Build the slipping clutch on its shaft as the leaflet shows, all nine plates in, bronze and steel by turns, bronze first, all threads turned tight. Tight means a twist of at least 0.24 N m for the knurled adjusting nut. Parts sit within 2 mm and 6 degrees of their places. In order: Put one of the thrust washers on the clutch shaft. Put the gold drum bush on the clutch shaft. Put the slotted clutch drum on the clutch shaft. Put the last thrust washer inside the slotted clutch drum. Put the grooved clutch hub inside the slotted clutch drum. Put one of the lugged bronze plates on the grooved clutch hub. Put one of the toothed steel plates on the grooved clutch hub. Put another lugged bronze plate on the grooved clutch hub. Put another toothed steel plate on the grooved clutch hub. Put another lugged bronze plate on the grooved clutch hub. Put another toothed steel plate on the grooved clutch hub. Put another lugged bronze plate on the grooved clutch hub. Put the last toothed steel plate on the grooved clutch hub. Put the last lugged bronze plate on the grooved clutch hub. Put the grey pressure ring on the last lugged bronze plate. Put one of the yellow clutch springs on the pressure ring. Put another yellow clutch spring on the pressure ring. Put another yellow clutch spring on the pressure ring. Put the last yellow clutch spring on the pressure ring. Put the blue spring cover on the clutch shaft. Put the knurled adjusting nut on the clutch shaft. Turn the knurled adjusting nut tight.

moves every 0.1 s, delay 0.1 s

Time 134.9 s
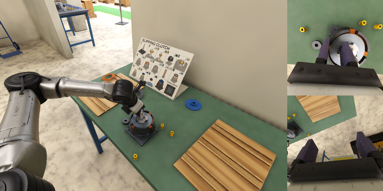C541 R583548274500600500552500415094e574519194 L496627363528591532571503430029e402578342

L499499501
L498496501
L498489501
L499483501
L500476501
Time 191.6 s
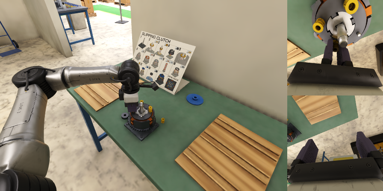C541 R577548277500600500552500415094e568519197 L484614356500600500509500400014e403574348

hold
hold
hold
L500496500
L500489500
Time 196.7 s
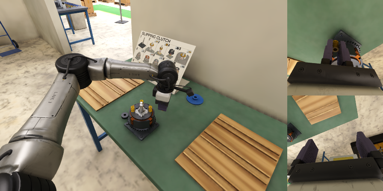C541 R577548277500600500552500415094e568519197 L517611360501600500469500405015e435564355

L477453486500493501500
L471460483499493501500
L466473480499493501500
L464488479500493500500
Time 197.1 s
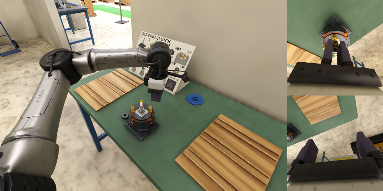C541 R577548277500600500552500415094e568519197 L507596355500600500478500402015e428561354

L467505481500493500500
L473519485499493501500
L483526490499494501500
L492526495500494500500
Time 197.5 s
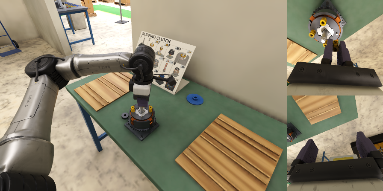C541 R581548277500600500552500415094e572519198 L499598348500600500488500401015e420565353

L498525498
L500523500
L500515500
hold
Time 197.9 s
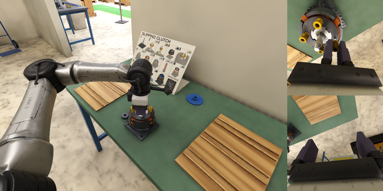C541 R577548277500600500552500415094e568519197 L494609347500600500492500400015e413569352

hold
hold
L500503500
L500506500
L500507500
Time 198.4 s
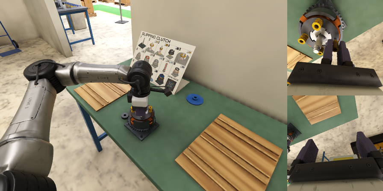C541 R577548277500600500552500415094e568519197 L494610347500600500492500400015e413569351

L500506500
L500507500
L500507500
L500505500
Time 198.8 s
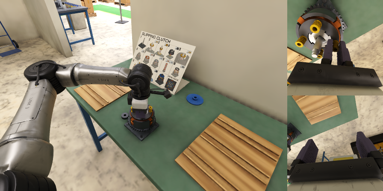C541 R577548277500600500552500415094e568519197 L494613347500600500492500400015e412570351

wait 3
L500500500500500500510
L500500500500500500509
hold
hold
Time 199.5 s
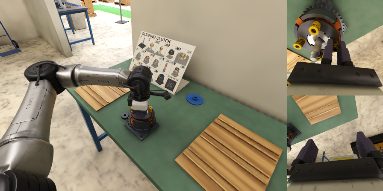C541 R577548277500600500552500415094e568519197 L494614347500600500492500400015e412570351

hold
hold
L500496500
L500489500
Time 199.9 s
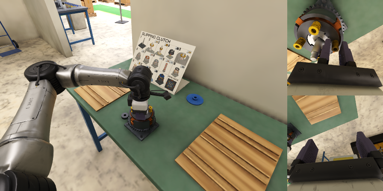C541 R577548277500600500552500415094e568519197 L494614347500600500492500400024e412570351

L500480500
L500473500
L503468502500498498522e504490500
L508465505499495495500e504489500
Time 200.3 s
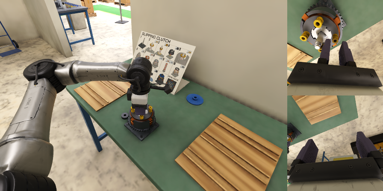C541 R577548277500600500552500415094e568519197 L494605347500600500492500400024e413569351

L516465511499492493500e508488501
L526468518500491492500e517487503
L535472524500491492500e524484504
L540479528501491492500
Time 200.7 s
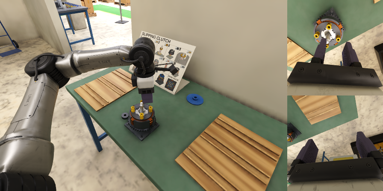C541 R581548277500600500552500415094e572519198 L506590353511599500503500400045e421564353

L542485530501491491500
L544491530501491491500
L544496531502491491500
L545500532502491491500e532492501
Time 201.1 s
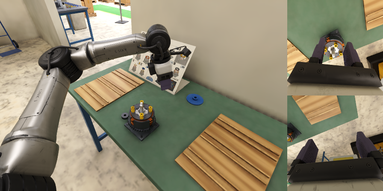C541 R577548277500600500552500415094e568519197 L522585366523597504518500402046e432558354

L545503533502490491500
L544506532503490491500
L544510532503491491500
L543514532504491492500
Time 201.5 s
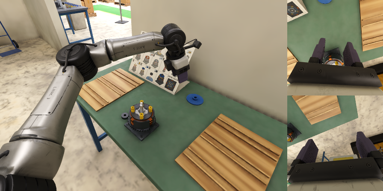C541 R577548277500600500552500415094e568519197 L538586378533594510530500404046e443556354

L542517531504491492500
L541521530504491492500
L539525529504490491500
L537530528504490492500e535513493
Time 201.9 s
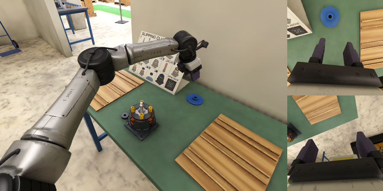C541 R577548277500600500552500415094e568519197 L555593391541589518541500409046e458559353

L533534526505491492500
L531539524505491492500
L526543520505490492500
L521546516506490493500
